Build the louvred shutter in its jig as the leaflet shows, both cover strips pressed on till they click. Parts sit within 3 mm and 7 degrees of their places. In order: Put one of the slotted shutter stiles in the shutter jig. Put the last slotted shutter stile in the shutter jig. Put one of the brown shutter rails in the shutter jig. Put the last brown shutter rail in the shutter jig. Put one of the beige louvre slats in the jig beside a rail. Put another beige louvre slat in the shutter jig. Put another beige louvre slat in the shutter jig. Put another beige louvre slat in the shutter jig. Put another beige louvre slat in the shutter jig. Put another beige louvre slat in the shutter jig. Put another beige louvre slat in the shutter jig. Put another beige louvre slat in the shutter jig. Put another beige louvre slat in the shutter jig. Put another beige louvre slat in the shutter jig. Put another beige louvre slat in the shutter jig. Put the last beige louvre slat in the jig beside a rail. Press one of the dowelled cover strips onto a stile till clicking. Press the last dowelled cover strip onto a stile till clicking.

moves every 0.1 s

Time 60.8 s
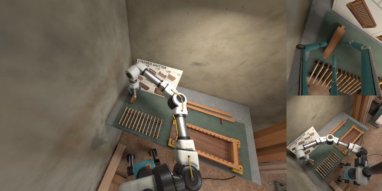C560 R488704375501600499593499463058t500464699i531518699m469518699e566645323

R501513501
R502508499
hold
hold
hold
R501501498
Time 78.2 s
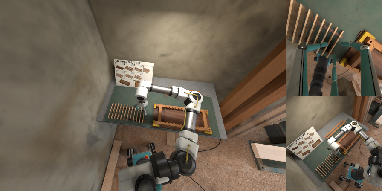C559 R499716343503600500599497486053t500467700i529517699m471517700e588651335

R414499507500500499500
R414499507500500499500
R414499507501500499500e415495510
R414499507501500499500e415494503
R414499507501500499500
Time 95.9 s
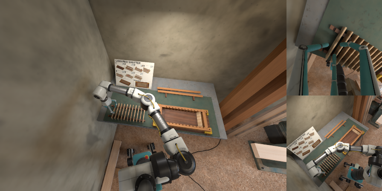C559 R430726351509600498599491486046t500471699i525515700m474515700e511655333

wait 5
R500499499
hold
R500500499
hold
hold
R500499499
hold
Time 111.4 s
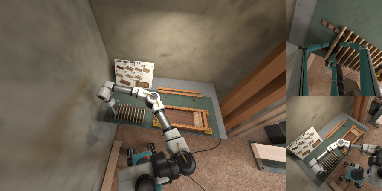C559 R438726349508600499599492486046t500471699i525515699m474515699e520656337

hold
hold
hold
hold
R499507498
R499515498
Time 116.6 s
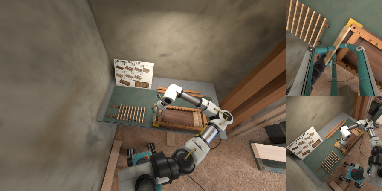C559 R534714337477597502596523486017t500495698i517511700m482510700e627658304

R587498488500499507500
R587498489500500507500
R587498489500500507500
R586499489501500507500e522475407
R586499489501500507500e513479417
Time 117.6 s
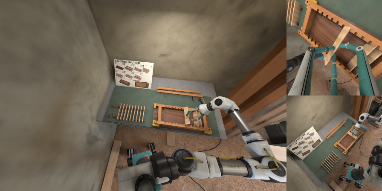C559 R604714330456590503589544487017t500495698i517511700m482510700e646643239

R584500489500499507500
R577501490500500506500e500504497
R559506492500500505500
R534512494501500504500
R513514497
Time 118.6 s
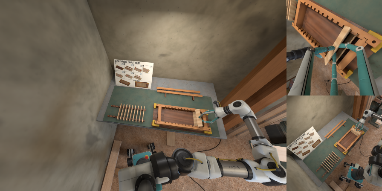C559 R629719327448585504585552488017t500495698i517511700m482510700e645644237

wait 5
R498498499
hold
hold
hold
R499498499500500499500
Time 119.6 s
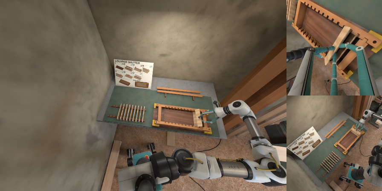C559 R628719327448586504585552488017t500495698i517511700m482510700e645644236

R497498499500499495500
R495499499501498490500
R494499499501499491500
R494500498500499494500
R496502499
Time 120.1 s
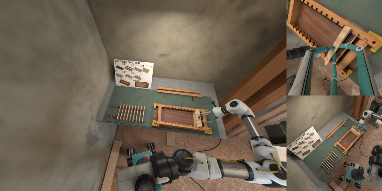C559 R627719327456590503589544489017t500495698i517511700m482510700e645643236

R496503499
R496503500
R496502501
R496502501501500500500
R495503500501501500500
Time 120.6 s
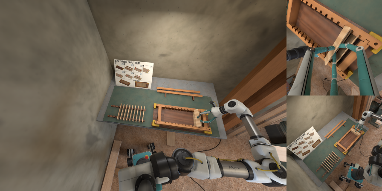C559 R626721327457590503589543489017t500495698i517511700m482510700e645643236

R494503498502502500500
R494503497503503500500
R494504497503502499500
R494504498
R494504499
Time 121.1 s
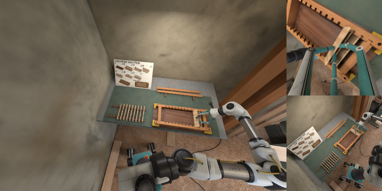C559 R624723327457590507589543488017t500495698i517511700m482510700e645643234

R494504500
R494504499
R494505499
R494505500
R494505500
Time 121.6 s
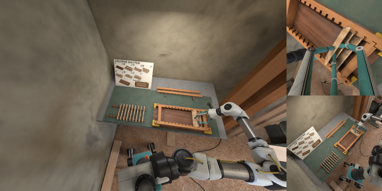C559 R622726327458590507589543488017t500495698i517511700m482510700e645643234

R494504500
R494504499
R494504499
R495503500
R496502500
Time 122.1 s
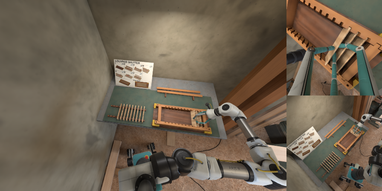C559 R620728328458590507590543488017t500495698i517511700m482510700e645643234

hold
hold
hold
Rt500501500i500499499m500500499
R500497499t500501500i500499500m500499500
R501496498t500499500i501500500m499500500
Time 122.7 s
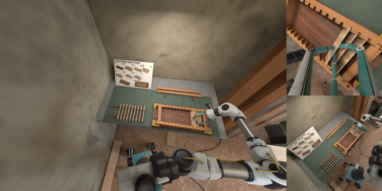C559 R620728328458590507589543488019t500494699i518512700m482512700e645643234

R503494498i501500500m498500500
R507488498t500498499i502500500m498500500
R511481497t500498500i503501500m497501500e500503497
R505471498t500490500i506503500m494503500
R491466499500500498500t500482501i511505499m490505500
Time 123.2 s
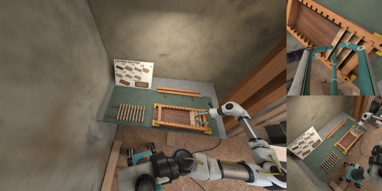C559 R623722327458590507589543488031t500487699i522514700m477514700e644643233

R464472503499500496500t500481501i509504499m491505500
R439483506499500495500i504501499m496502499
R421492508499500494500i499499500m501499499e502499521
R414496509499500493500i496498500m503498500e503504531
R412497509499500493500m503498500e504508539
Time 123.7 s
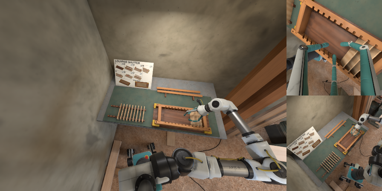C559 R597716330466594506593535488048t500471700i527515700m473516700e645642238

R412498509499501494500e502511550
R413498509499501494500e499515561
R413498508499500494500
R412498509499500493500
R412498508499500493500
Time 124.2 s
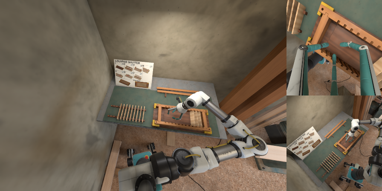C559 R563716334475597504596525487046t500471700i525515700m474515699e644649265

R412498509500501494500
R413498509500501494500e455523596
R413498508500500494500e443519595
R412498508499500493500e431514593
R412498508499500493500e422511586
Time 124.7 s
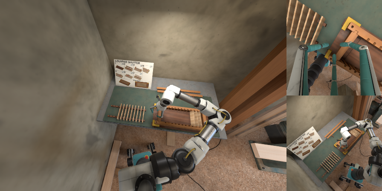C559 R528716338484599503598516486046t500471700i525515700m474515699e625659306

R412498508499500493500e417507576
R412498508500500493500e412503566
R412498508500500493500
R412499508500500493500
R413499507500500494500
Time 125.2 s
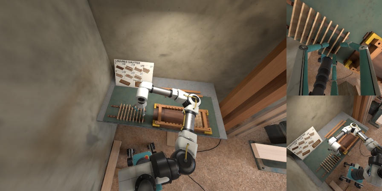C559 R493716342495600501599505486046t500471700i525515700m474515699e588660334

R413499508500500494500
R413499508500500494500
R413499508500500493500
R415500508500500493500
R423508507500500494500
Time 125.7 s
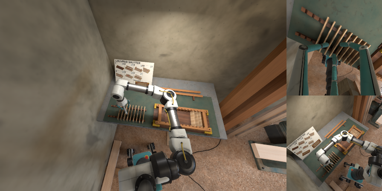C559 R459717346505600499599495486046t500471700i525515700m474515699e547657342

R434517506500500496500
R456523503
R475524501501500499500
R491518501
R497511500
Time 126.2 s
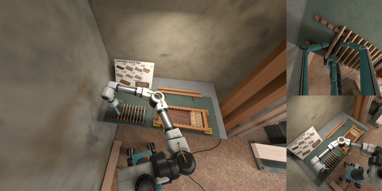C559 R446725348509600499599491486046t500471700i525515700m474515699e528658339

hold
R499503499
hold
hold
hold
hold
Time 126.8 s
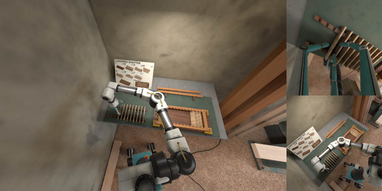C559 R445726348509600499599491486046t500471700i525515700m474515699e527659339

R500507498
R500514498
R500520499
R500519500
R499513499
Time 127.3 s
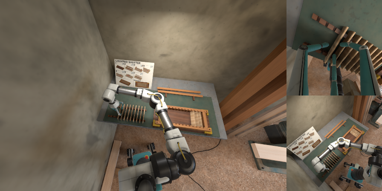C559 R445732348509600499599491486046t500471700i525515700m474515699e528662338

R499507499
hold
hold
hold
Rt500513500i492495500m509495500
Rt500511501
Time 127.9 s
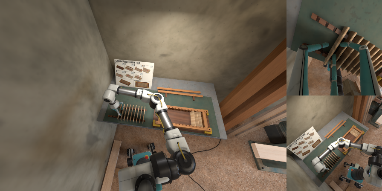C559 R445734348509600499599491486042t500474700i524514700m476514699e528663338

Rt500512501m507496500
Rt500513499
Rt500513498
hold
Rt500506499
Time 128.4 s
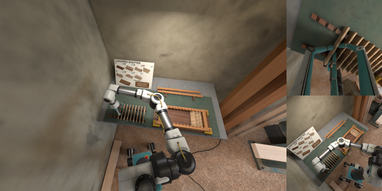C559 R445734348509600499599491486019t500493699i517511700m483511700e528663338

Rt500507498m500498500
Rt500509498i499497500
Rt500510497i499496500m500496500
Rt500511496i499494499m501494499
Ri498492498m501492499
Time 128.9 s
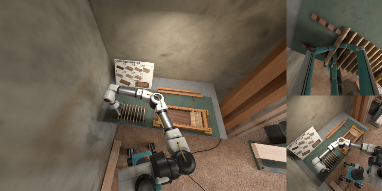C559 R445734348509600499599491486018t500496699i518512700m482512700e528663338

Rt500510495i498491497m501491498
hold
hold
R500488498
R500477498
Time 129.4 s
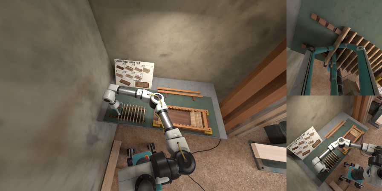C559 R445733348509600499599491486017t500495699i517510699m482510699e528663338

R501460498
R507451498500500501500
R526453497500500503500
R548463494500500504500
R569477492500500506500
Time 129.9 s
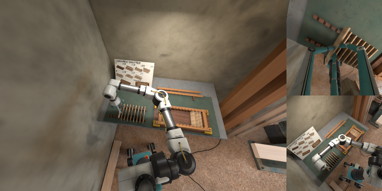C559 R453717347506600500599494486017t500495698i517511699m482510699e537655341

R580488490500500507500
R585495489500500507500
R587498488500500507500
R587499487500500507500
R587499487500500507500
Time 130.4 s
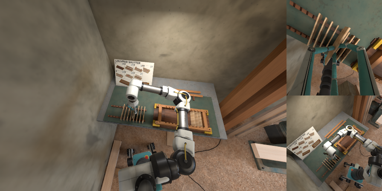C559 R485714343495600501599506486017t500495698i517510699m482510699e576658339

R587499488500500507500
R586499488499500507500
R586499488499499507500
R586499488500499507500
R586498488500499507500
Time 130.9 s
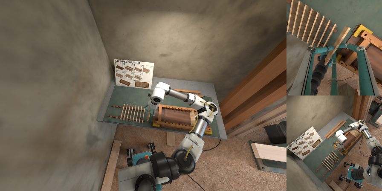C559 R520714339483599501598517486017t500495698i517510699m482510699e616661316

R586498488500500507500
R586499489500500507500
R586499489501500507500
R587498489501500507500
R587498489501500507500e530467400
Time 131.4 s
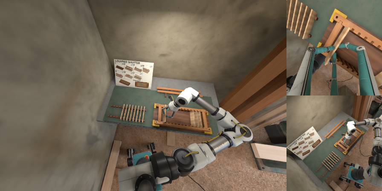C559 R554714335472596502595528487017t500495698i517510699m482510699e641652277

R587498489500500507500e519470409
R586499489500500508500e510476420
R586499489500500508500
R586499489501500508500
R587499489501499507500
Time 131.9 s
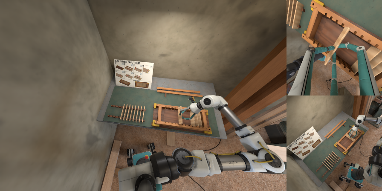C559 R589714331462592502591538487017t500495698i517510699m482510699e646642245

R586499489501499507500e498496468
R580500489501499507500
R570503490501500506500
R547509493501500504500
R523513496500500502500
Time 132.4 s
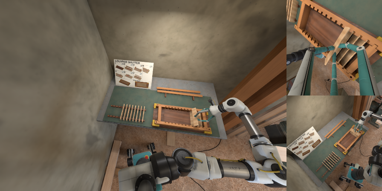C559 R620714328452588503587548488017t500495698i517510699m482510699e645641236

R505513498500500501500
R498508499
R497504500
hold
hold
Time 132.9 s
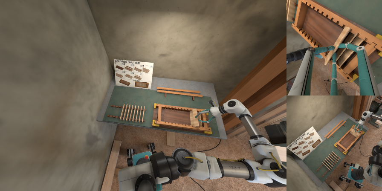C559 R621718327451587503586549488017t500495699i517510699m482510699e645641236

R498499499
hold
hold
hold
R499499499500500501500
R499500499500499504500
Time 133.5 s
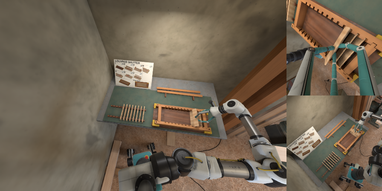C559 R621718327451587503586549488017t500495699i517510699m482510699e645641236

R499502500501498507500
R499503500501499507500
R498502500
R496502500
R495502500
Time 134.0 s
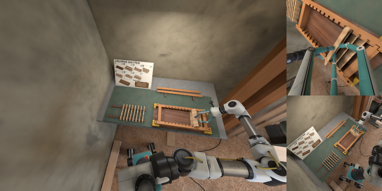C559 R620720328445583503583555489017t500495699i517510699m482510699e645643237

R495503501
R496503501
R496502501
R495503500501500500500
R495503498502501500500
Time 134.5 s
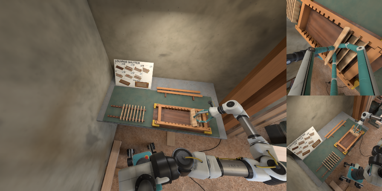C559 R619721329445583503583555489017t500495699i517510699m482510699e645643238

R494503496503502499500
R494503496503503499500
R494504498
R494504499
R495505500
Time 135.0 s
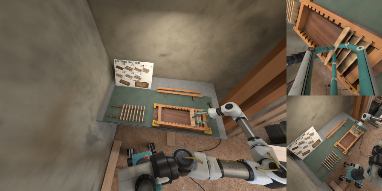C559 R617724328446584507583555489017t500495699i517510699m482510699e645642235

R494504499
R494504499
R494504500
R494504500
R494504500
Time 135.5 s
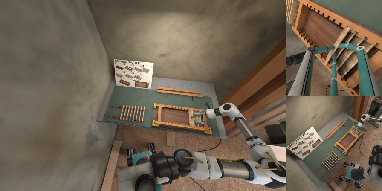C559 R615726329446584507583555489017t500495698i517511699m482510699e645643236

R494504499
R494504499
R494504500
hold
hold
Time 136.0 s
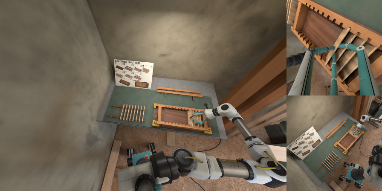C559 R613728329446584507583555489017t500495698i517511699m482510699e645643237

Rt500501500i500499501m501499500
Rt500502500i500498502
hold
Rt500503500
Rt500501500i500499500m501499500
R499499499t500500499i500500499m499500500
R500498499t500499499i501501499
R501497498t500498500i502501499m498501500
R506490498t500497500i503502499m497502500
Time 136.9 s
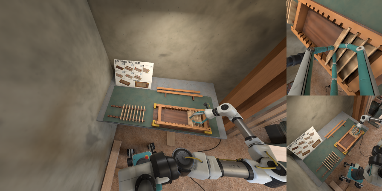C559 R613728329446584507583554489020t500493699i518512700m482511700e645643236

R512483497t500494500i506503500m495503500e500503498
R508473497500500500500t500484500i511505499m489505499
R496466499500500498500t500480501i512505500m489506500
R469470502499500496500i507503500m493503500
R443480505499500493500t500493500i501500500m499500500
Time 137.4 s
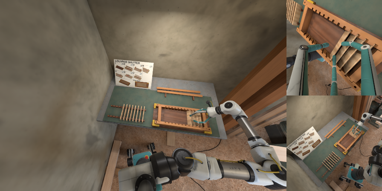C559 R611717329448585507584552488053t500471700i531518699m470518700e644642234

R423491507499499492500i497498500m503498500e502500518
R415496509499499491500i496497500m504498500e503504528
R413497509499500491500i496498500m504498500e503508539
R412497509499500491500e501512552
R412497508499500491500
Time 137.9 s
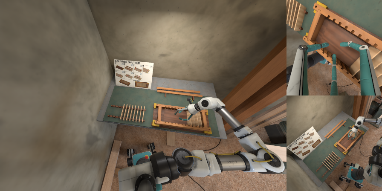C559 R578717333460591505591540488047t500471699i526515699m474515700e646643247

R412498508499500491500
R412498508499501491500
R412498509499501491500
R412497509499501491500
R412497509499500491500e450528602
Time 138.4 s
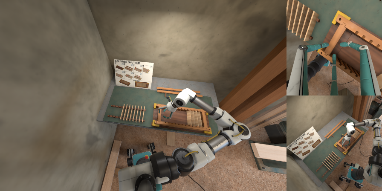C559 R543717337472596503595528487046t500471699i526515699m474515700e639655283

R412497508499500491500e438522599
R412498508500500490500e427515594
R412498508500500490500e416510586
R411498507500500490500e410505576
R411498507499500491500e404500565
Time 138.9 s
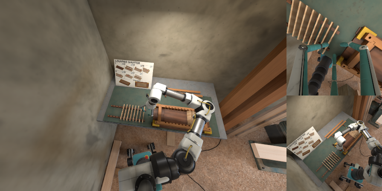C559 R508717341486599501598514487046t500471699i526515699m474515700e608662323

R412498507499500491500
R412499508499500491500
R413498508500500491500
R413499507500500491500
R413499507500500491500
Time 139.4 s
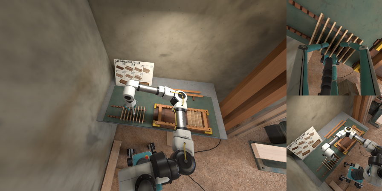C559 R474716344500600499599500486046t500471699i526515699m474515700e566659341

R420507506500500492500
R430515505500500493500
R451522504
R472524502501500498500
R489519501
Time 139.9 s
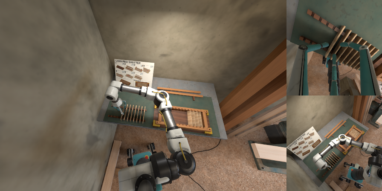C559 R453724346509600498599491486046t500471699i526515699m474515700e536658340

R497512500
R499506499
hold
R499502499
hold
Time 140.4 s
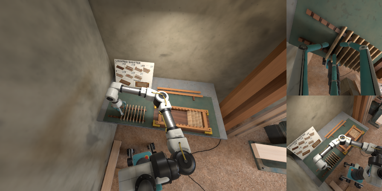C559 R452726347508600498599492486046t500471699i526515699m474515700e535660340

hold
hold
R500506498
R500513498500501499500
R501519499
R500518499501501499500
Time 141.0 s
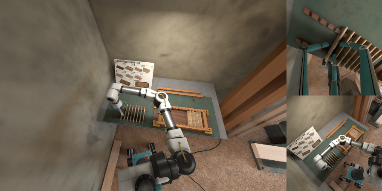C559 R452730347509600498599491486046t500471699i526515699m474515700e535662340

R500512499
R500506499
hold
hold
hold
